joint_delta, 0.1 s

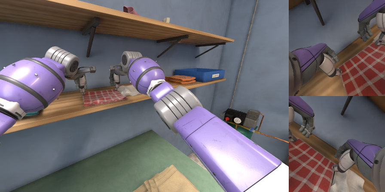R joints 101 5 -36 31 43 -59 -1, 735 -90 534, 37 12 -92, 89 25 39, 27, tips 15 26 124, 21 68 125, 4 68 125, -12 68 122. L joints 99 7 -50 51 30 -70 35, 709 60 533, 39 -3 -92, -92 -2 -39, 27, tips 15 -26 124, 21 -68 125, 4 -68 125, -12 -69 121. Torso joints 538. Base. Head -20 18. Camera 93 -32 678, 89 -33 -31, -34 -94 0

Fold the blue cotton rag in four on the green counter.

R517480505440504545471502t500499500i500500500m500501500r500501500 L501495498479489532496501t500500500i500500500m500499500r500500500 E501501
